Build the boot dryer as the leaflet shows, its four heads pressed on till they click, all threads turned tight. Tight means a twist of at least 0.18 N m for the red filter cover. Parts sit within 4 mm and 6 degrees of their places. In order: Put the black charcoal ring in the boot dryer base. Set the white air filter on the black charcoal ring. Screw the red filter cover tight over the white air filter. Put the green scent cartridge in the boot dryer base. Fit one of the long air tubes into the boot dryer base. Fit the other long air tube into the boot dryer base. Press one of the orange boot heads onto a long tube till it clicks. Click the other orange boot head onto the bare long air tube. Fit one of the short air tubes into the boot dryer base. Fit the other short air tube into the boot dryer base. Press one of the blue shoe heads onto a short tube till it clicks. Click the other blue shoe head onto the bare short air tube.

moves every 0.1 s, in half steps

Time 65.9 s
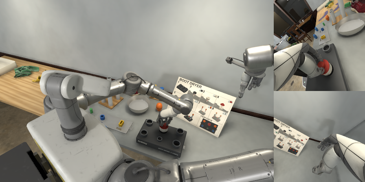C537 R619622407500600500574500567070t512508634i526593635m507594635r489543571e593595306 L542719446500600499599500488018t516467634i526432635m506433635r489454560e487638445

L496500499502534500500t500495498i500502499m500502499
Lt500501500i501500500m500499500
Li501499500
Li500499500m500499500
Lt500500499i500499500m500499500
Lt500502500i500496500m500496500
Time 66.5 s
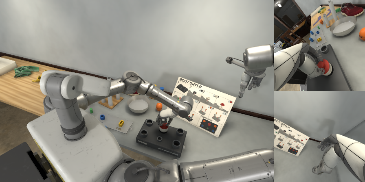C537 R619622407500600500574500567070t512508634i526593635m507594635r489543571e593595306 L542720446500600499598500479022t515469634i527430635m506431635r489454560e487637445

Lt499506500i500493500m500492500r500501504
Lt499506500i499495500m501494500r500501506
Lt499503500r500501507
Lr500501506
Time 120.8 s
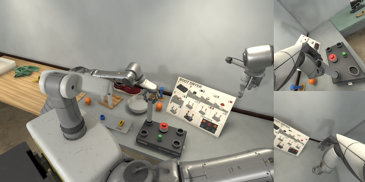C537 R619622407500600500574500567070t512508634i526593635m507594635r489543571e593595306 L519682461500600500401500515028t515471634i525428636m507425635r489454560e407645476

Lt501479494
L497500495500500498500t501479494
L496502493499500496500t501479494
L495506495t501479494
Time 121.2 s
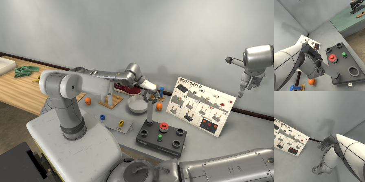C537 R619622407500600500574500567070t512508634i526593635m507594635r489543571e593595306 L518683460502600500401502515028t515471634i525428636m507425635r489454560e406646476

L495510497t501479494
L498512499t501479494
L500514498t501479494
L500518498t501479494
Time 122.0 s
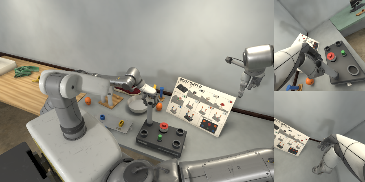C537 R619622407500600500574500567070t512508634i526593635m507594635r489543571e593595306 L518690460502600500401502515028t515471634i525428636m507425635r489454560e406650474

L498510499t501479494
L498506499t501479494
Lt501479494
Lt501479494
Lt501479494
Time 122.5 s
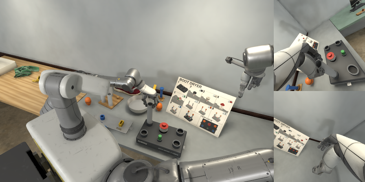C537 R619622407500600500574500567070t512508634i526593635m507594635r489543571e593595306 L518691460502600500401502515028t515471634i525428636m507425635r489454560e406651474

Lt501484496i499507498m500509497
Lt500494499i500503499m500503499
L498498499t500501500i500499500m500499500
hold
Li500499500m500499500
Lt500501500i500499500m500499500
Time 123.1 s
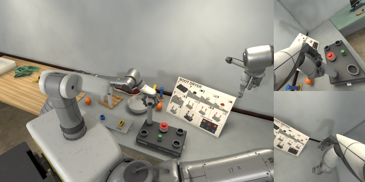C537 R619622407500600500574500567070t512508634i526593635m507594635r489543571e593595306 L518691460502600500401502515032t515473634i526426636m507423635r489454560e406651474

Lt500502500i500497500m500497500
Lt499507500i500492500m500493500r500501503
Lt498509500i500490500m500491500r500502506
Lm500494500r500503507
Li500497500m500499500r500502507
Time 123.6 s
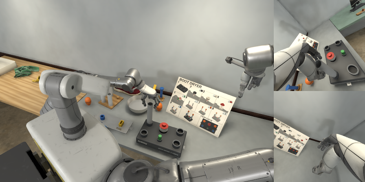C537 R619622407500600500574500567070t512508634i526593635m507594635r489543571e593595306 L518691460502600500401502515049t513481634i526416636m507415635r489456566e406651474

L500494498
L500478498r500500503
L498462499
L494456501500498500500
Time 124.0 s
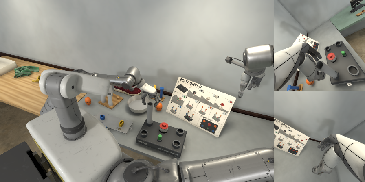C537 R619622407500600500574500567070t512508634i526593635m507594635r489543571e593595306 L518687460502600500401502514050t513482634i526416636m507416635r489457571e406649475

L490456509r500500501
L479462522500498500500
L468468537500498500500
L454474555500496500500e459462500
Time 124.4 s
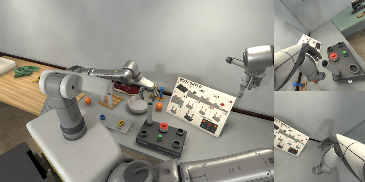C537 R619622407500600500574500567070t512508634i526593635m507594635r489543571e593595306 L514679465502600500401502513050t513483634i526416636m507416635r489457571e402643476

L441480568500496502500e448460496
L431486579500496500500
L428494584500494500500
L428500584500494502500
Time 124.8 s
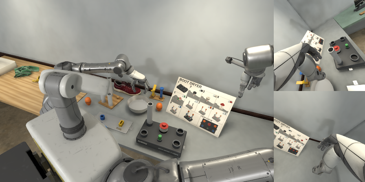C537 R619622407500600500574500567070t512508634i526593635m507594635r489543571e593595306 L500676482502600500400502509050t513483634i526416636m507416635r489457571e388635474

L428502584500496502500
L428506582500496502500
L426512582500494502500
L426514582500494502500
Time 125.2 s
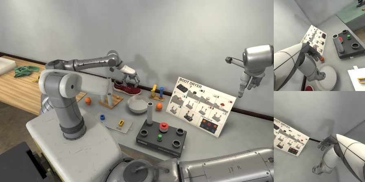C537 R619622407500600500574500567070t512508634i526593635m507594635r489543571e593595306 L485678500501600500400501506050t513483634i526416636m507416635r489457571e378632470

L427516580500494502500
L429518581
L430518583502496501500
L430518583502494501500
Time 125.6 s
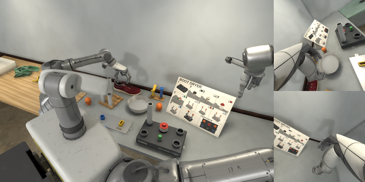C537 R619622407500600500574500567070t512508634i526593635m507594635r489543571e593595306 L469682519501600500400501502050t513483634i526416636m507416635r489457571e374632469

L429518581500494502500e512506505
L431518581500494500500
L432516583502494501500
L432516585502494501500
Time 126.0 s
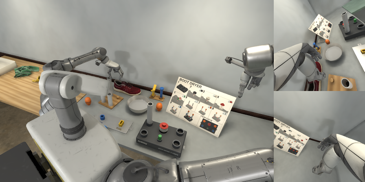C537 R619622407500600500574500567070t512508634i526593635m507594635r489543571e593595306 L453687538501600500400501498050t513483634i526416636m507416635r489457571e376634470

L435518580
L443518570500496502500
L455516559502496501500
L467514541502496501500
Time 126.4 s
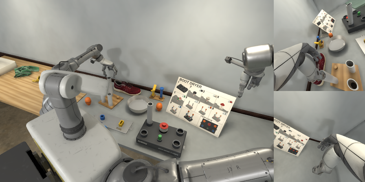C537 R619622408500600500574500567070t512508634i526593635m507594635r489543571e593595306 L441691554501600499400501495050t513483634i526416636m507416635r489457571e388637473

L478510526
L490504511
hold
L499496496
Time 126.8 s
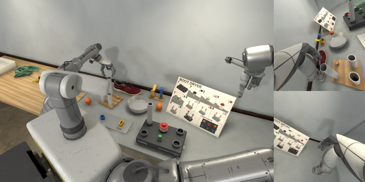C537 R619622407500600500574500567070t512508634i526593635m507594635r489543571e593595306 L438693558501600500400501494050t513483634i526416636m507416635r489457571e394638475

hold
hold
hold
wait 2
L502496491
